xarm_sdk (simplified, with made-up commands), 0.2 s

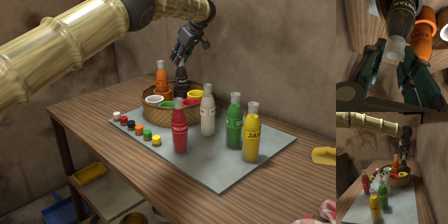R 1020 86 221, 0 57 -82, -100 0 -1, 30. Camera 142 -732 581, 62 64 -45, 69 -72 -6
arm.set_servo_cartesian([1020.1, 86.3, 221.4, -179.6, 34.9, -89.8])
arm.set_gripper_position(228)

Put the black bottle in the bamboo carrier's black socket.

arm.set_servo_cartesian([1020.3, 86.1, 220.1, -179.6, 34.9, -89.8])
arm.set_gripper_position(412)
